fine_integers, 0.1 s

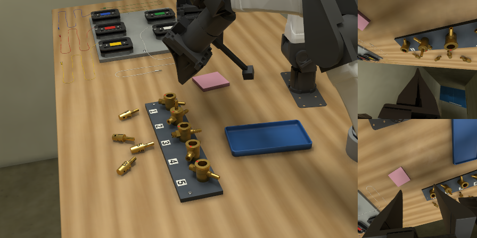R 276 -280 964, 0 1 -100, 3 100 1, 75. L 369 -154 922, 59 -34 -73, 41 91 -9, 0. Camera 406 805 1398, -2 -86 -51, -100 6 -6
27575,-27983,96365,-413,-31389,-90,7500,36896,-15417,92235,4624,23655,-3086,0

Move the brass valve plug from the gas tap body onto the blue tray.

27583,-27979,96366,-410,-31389,-89,7500,36781,-15269,92121,4635,23732,-3027,0
